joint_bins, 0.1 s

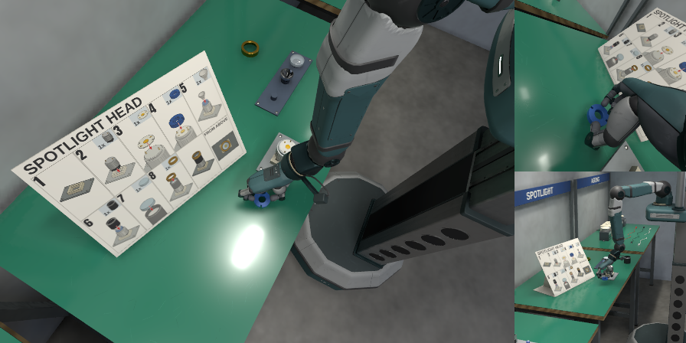R joints -39 86 103 -47 13, 388 295 38, -6 12 -99, 88 48 0, 23, tips 17 20 106, 17 72 108, 6 44 68. Torso joints 907. Camera 345 534 757, 11 -39 -92, -89 -45 8

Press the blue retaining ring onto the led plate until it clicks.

135 121 141 123 128 54 128 129 128 128 128 128 128 128 128 128
